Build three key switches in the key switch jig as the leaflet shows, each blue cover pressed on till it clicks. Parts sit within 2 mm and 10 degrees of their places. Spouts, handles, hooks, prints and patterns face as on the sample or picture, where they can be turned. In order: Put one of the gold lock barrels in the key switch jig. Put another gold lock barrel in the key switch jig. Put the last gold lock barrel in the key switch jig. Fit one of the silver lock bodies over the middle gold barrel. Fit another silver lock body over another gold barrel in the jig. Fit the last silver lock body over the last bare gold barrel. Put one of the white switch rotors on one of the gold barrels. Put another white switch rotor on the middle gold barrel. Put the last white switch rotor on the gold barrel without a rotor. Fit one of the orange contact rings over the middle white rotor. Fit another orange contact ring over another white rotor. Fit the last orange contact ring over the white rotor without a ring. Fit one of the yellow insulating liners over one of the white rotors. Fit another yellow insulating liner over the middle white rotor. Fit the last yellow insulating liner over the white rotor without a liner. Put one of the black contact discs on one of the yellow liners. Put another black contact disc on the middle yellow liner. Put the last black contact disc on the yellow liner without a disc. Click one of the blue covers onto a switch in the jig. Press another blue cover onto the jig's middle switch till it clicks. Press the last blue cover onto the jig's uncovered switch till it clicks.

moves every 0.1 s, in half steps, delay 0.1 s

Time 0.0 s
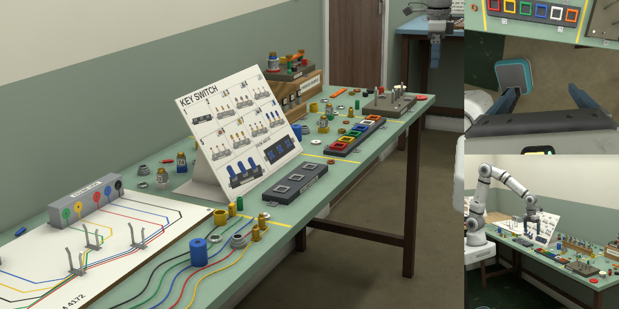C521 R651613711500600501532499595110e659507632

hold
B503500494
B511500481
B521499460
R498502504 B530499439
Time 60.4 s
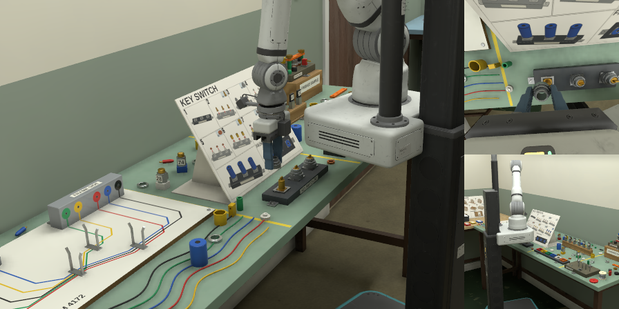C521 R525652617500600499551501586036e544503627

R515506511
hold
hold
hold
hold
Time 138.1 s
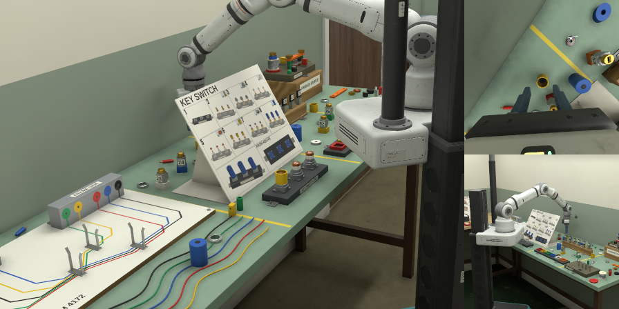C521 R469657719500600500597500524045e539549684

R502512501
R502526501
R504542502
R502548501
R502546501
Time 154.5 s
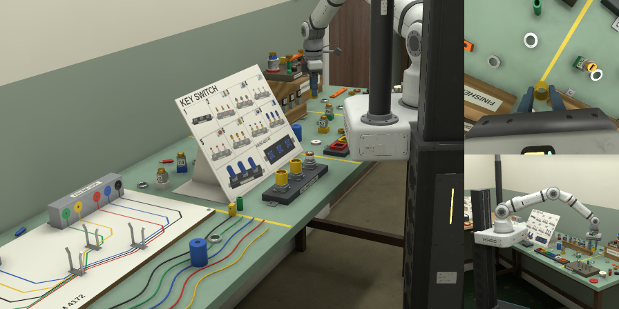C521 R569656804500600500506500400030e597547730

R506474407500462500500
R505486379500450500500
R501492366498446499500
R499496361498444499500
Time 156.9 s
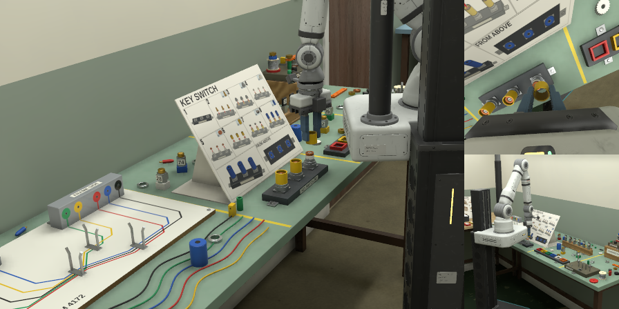C521 R551649657500600500580500560030e572500653

R496500494500498500500
hold
hold
hold
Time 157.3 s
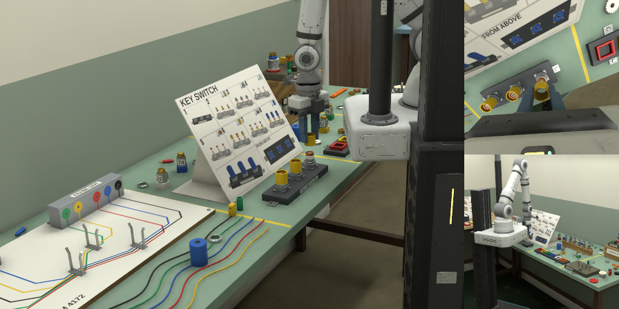C521 R550649655500600500578500563030e572500651

R499508502
R499518502
R499526502
R499526502
R502528501
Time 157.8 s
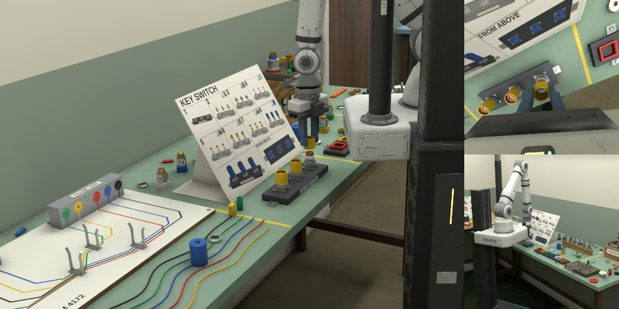C521 R550652655500600500578500563030e569503652

R500528500
R500530500
R500528500
R500522500
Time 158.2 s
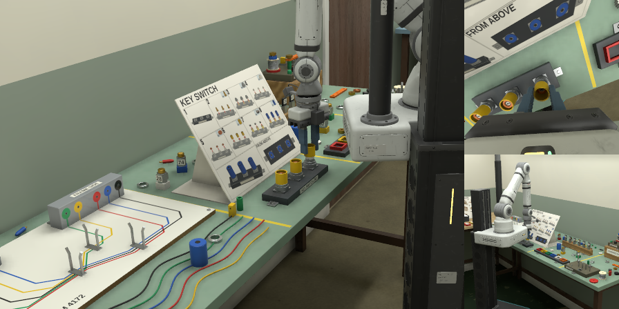C521 R550658655500600500578500563030e563508653

R500512500
hold
hold
hold
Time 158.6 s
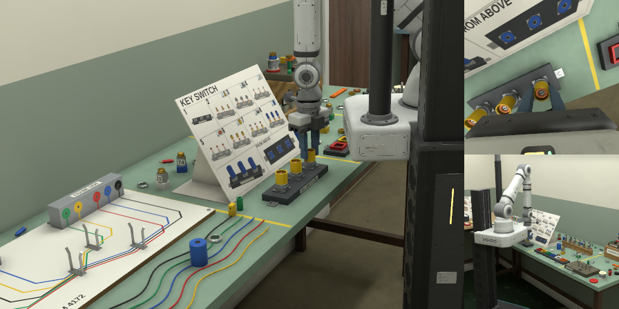C521 R550661655500600500578500563030e560510653

R500502500500500500512
hold
hold
hold
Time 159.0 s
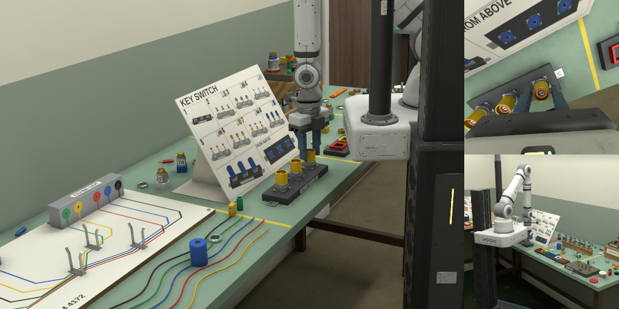C521 R550661655500600500578500563042e560510653

R500496500
R500484500
R501470503
R505454509500498500500
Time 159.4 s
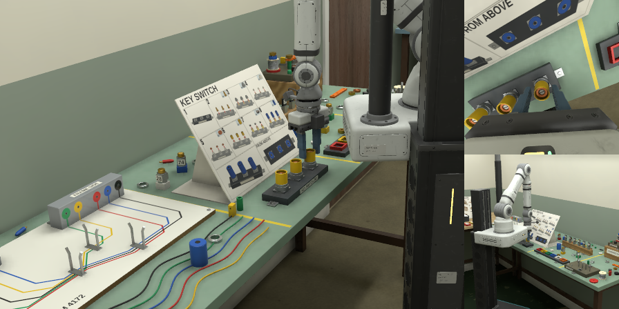C521 R550659655500600500578500563042e561509653

R512444522500494500473
R522452552500486500500
R528468583500478500500
R525480612500472500500
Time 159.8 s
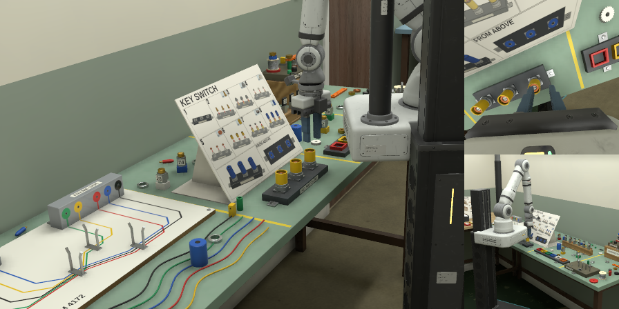C521 R553650662500600500574500568026e571501655

R519482627500470500500
R509482636500468500500
R502482637500468500500
R489482636500468500500
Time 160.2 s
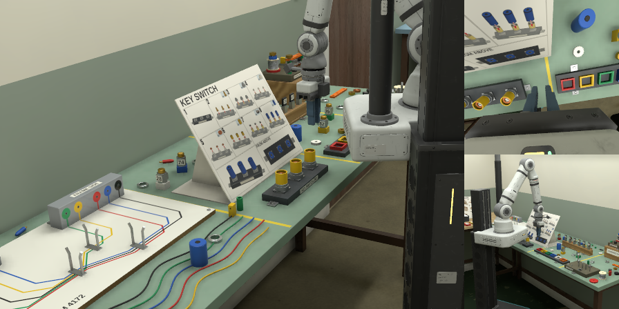C521 R556646687500600499558501582015e580499670

R478482636502468501500
R467482633503468499500
R455484631503468499500
R439488622500466500500
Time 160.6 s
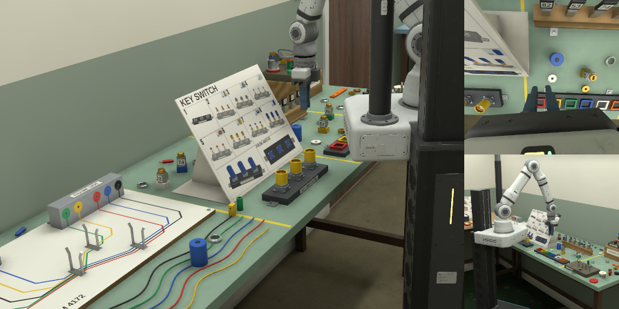C521 R552642714500600500538500592015e585502682

R425494614500466500500
R410502601502468501500
R398508590502468501500
R386510572502468501500
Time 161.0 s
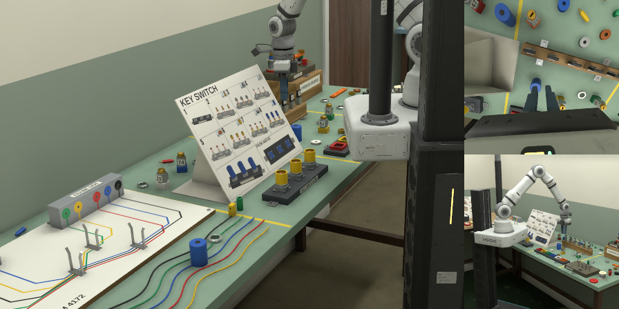C521 R536641737500600500516500599015e580511692

R376512559502468501500
R370518542502468501500
R367526527500468500500
R371540514499470502500
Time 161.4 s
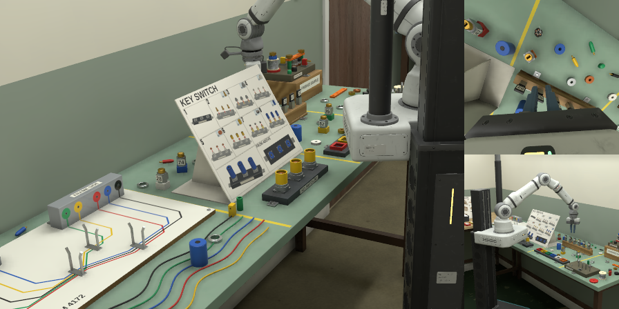C521 R511644748501600500493500600015e567526698

R378552506501472503500
R397552498501476503500
R414544495501480503500
R440530493499486502500
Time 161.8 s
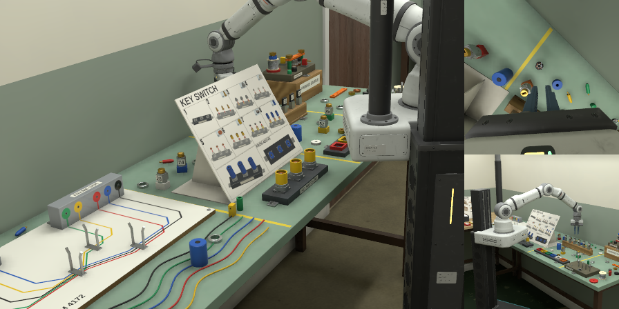C521 R489653749500600500475500597015e554548700

R463520495500492500500
R482508497
hold
R500500500
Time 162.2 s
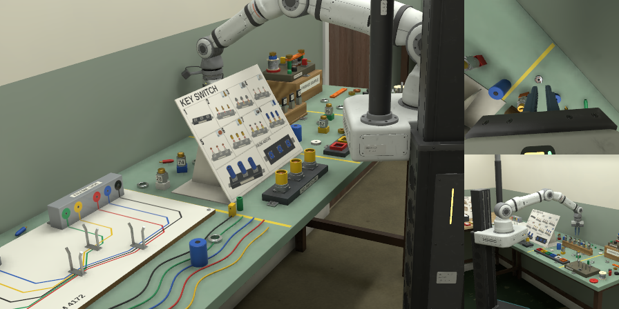C521 R482657748501600500470500595015e550559699

hold
hold
R501514498
R503528499
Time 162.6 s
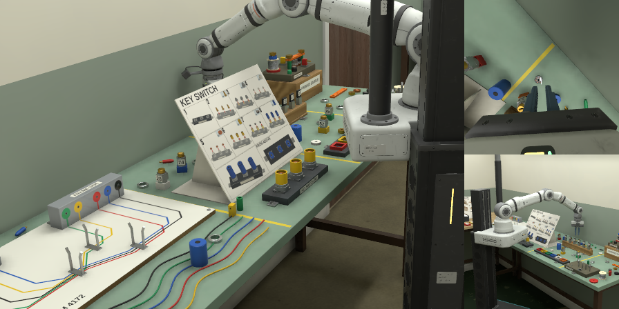C521 R482657748500600500470500595015e550559699

R503546499
R502552501501498503500
R500550500
R500542500500500500500
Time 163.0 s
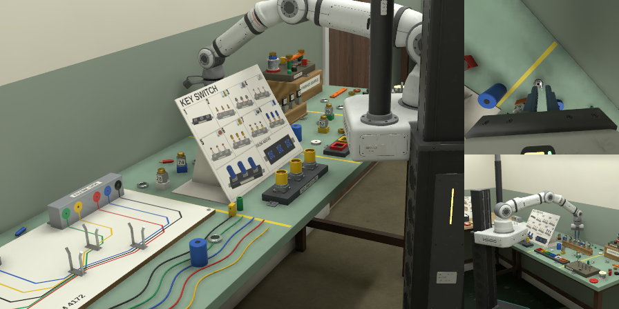C521 R482666748500600500469500595015e549564700

R500528500
R501518498
R500506500
hold
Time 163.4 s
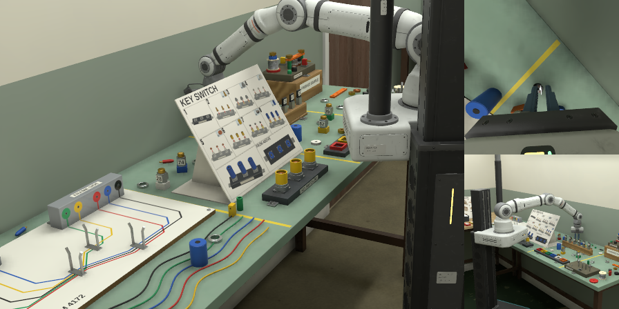C521 R482671748500600500469500595015e548568700

hold
R500500500500500500485
hold
hold
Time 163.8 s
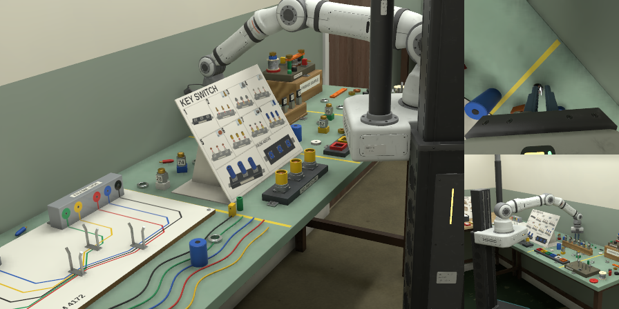C521 R482672748500600500469500595008e548569700

hold
hold
hold
R500482500
R500462500
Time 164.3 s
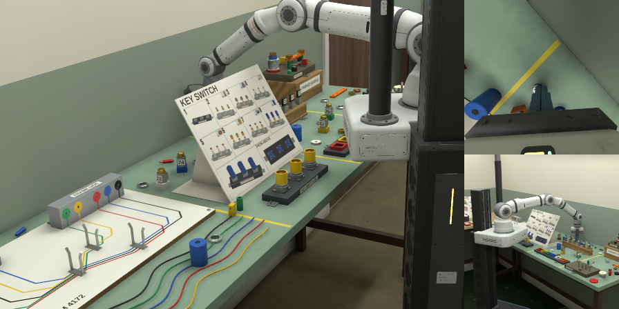C521 R482672748500600500469500595001e548569700

R500430500
R504412500500502500500
R517410501500508500500
R539426501500518500500
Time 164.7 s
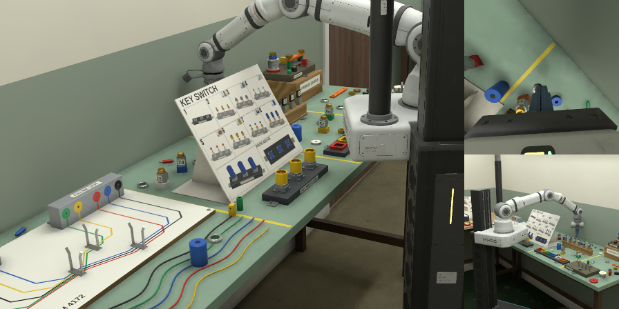C521 R482657748500600500470500595001e550560699

R574442505500536500500
R605450502500552500500
R630454495500562500500
R634456484500564500500
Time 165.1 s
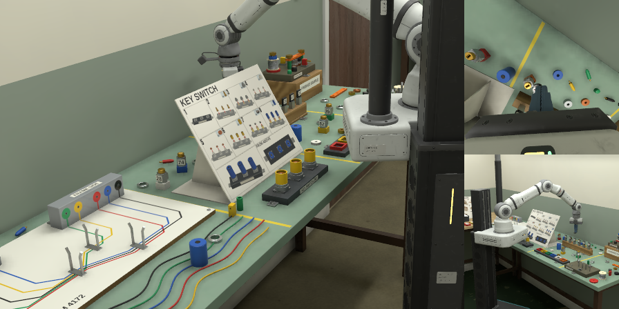C521 R499646749499600500497500600001e558540699

R636462470499566497500
R633468455499568497500
R626474437499570497500
R617476421498570499500
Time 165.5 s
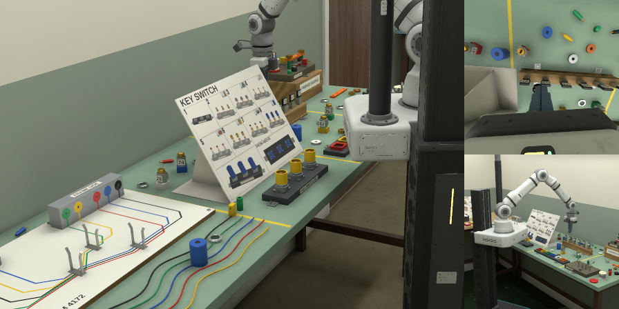C521 R526639742499600500543500590001e573519696

R602482404498570499500
R589490390499570497500
R571500376499570497500
R556510370501570498500
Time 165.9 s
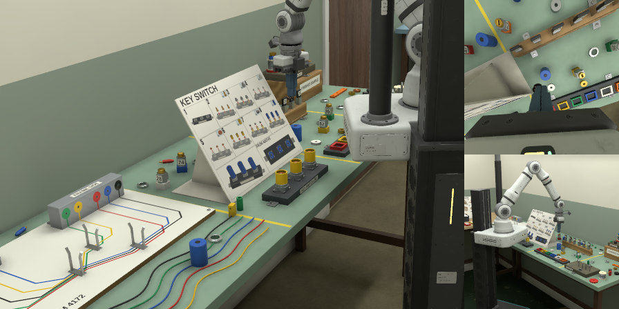C521 R546636722499600500580500559001e584504685

R543518364501570498500
R531526361498568499500
R519528361498568499500
R510530361498568499500
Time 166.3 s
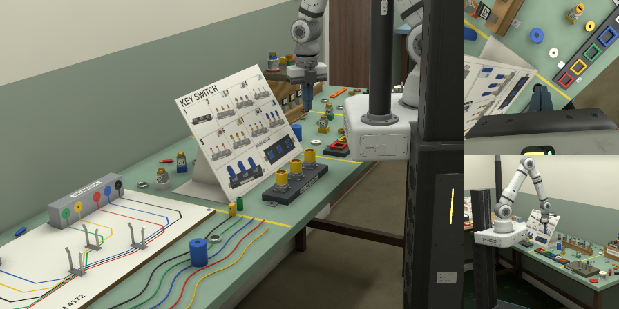C521 R554640695499600500599500516001e586497673

R501528362500570500500
R494528363500568500500
R488526378500560500500
R487522400498550499500
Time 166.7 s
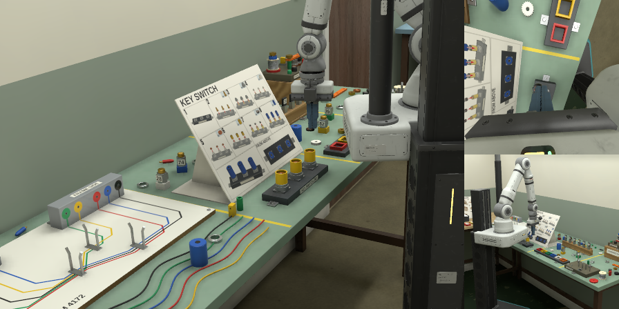C521 R554646667500600501595500469001e579497661

R487516432498534499500
R492510458498522499500
R493506480
R497502492499504502500
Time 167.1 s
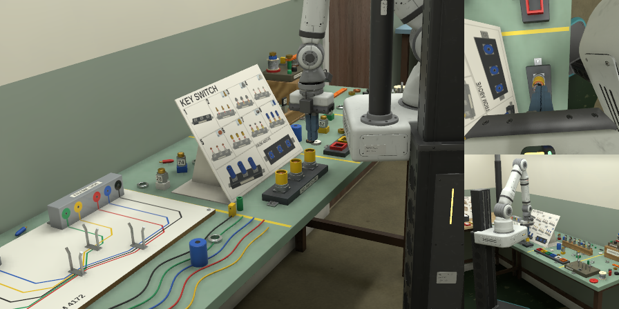C521 R552649654500600500586500449001e573500651

R498500499
hold
hold
R498508499
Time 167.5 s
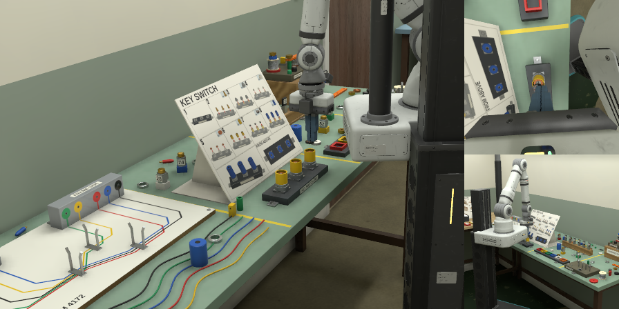C521 R552649654500600500585500448001e573500651

R498516499
R498522499
R498520499
R500518500
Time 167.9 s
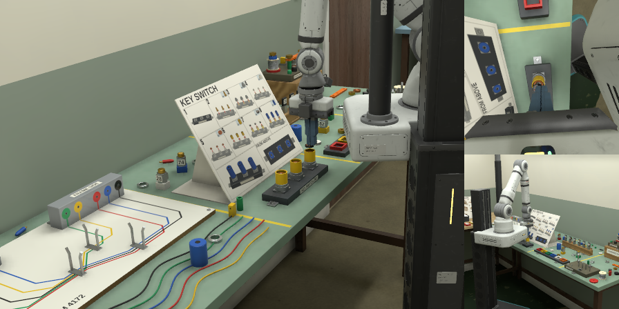C521 R551652654500600500585500448001e570502651

R500516500
R499512502
R500508500
R500504500
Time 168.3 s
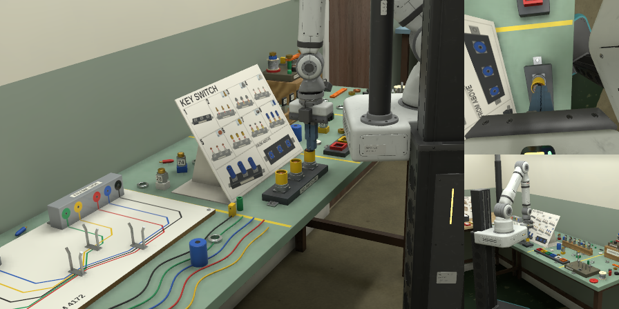C521 R551655654500600500586500448001e566505652

hold
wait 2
R500500500500498500513
hold
R500500500500500500500
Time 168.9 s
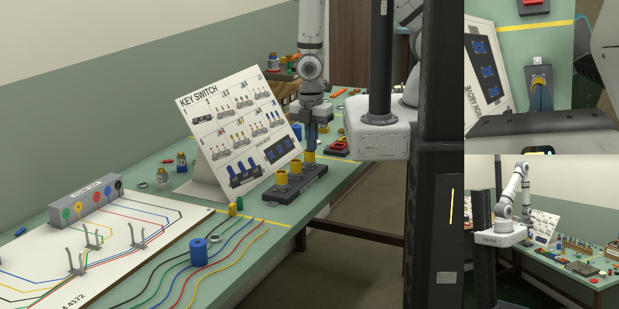C521 R551655654500600500586500449001e565505652

hold
hold
hold
R500492500
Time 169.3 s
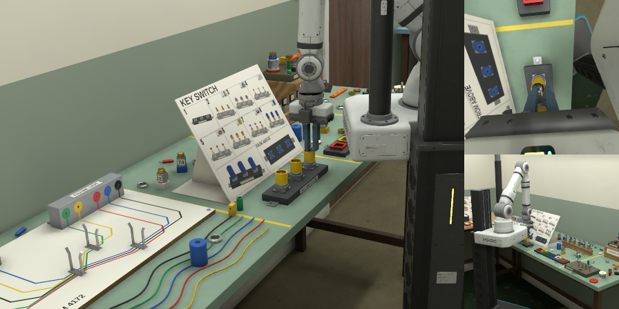C521 R551655654500600500586500449014e565505652

R500480500
R500472500
R502472501
R500480500
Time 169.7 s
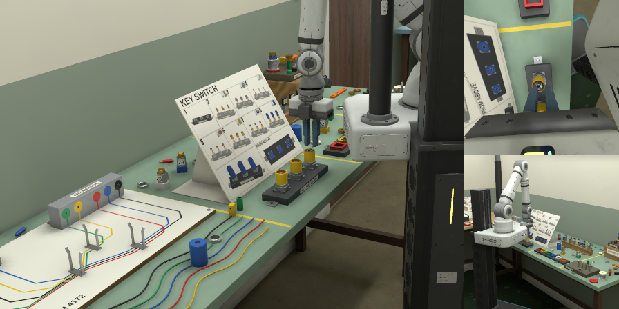C521 R551652654499600500586500449014e569502651

R500490500
hold
hold
hold
B502500507
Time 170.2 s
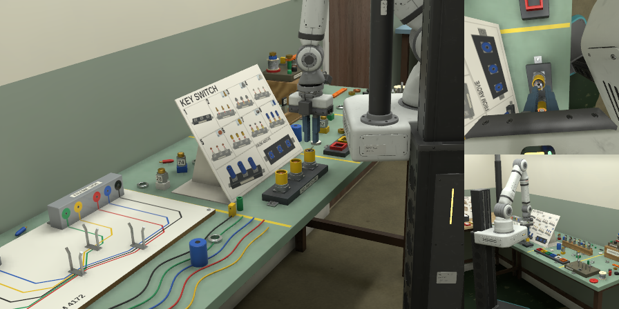C521 R551650654500600500586500449014e572500651

B506500518
R500500500 B511500535
B516500552
B520501569
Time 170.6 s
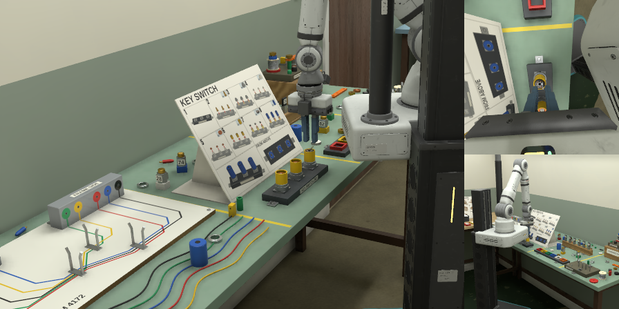C521 R550650654500600500587500451014e571500651

R501500498 B524501584
B527501596
R500500500500498500500 B529502607
R498500499 B530502615
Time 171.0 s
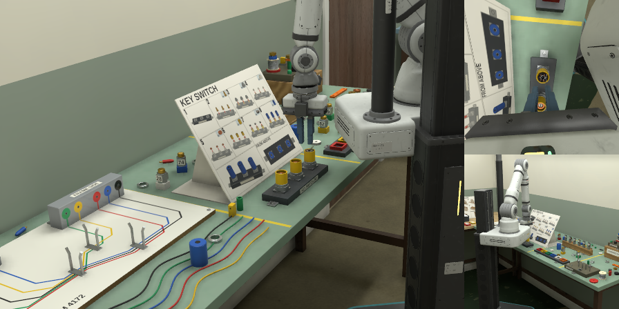C521 R547650651500600500594500465014e568500651

B530502620
B530504620
B527503615
B524502607
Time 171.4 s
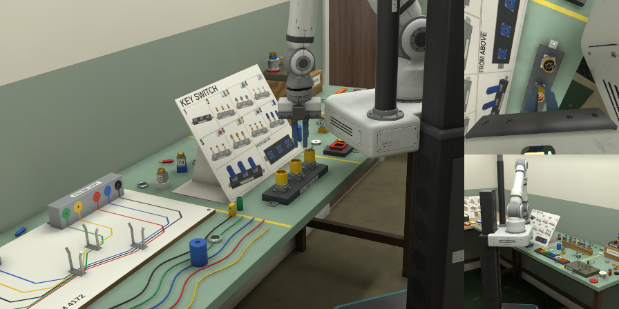C521 R543650644500600500599500488014e563500649

B522504598
B520505586
R495502502 B514502567
R504498502 B507501548
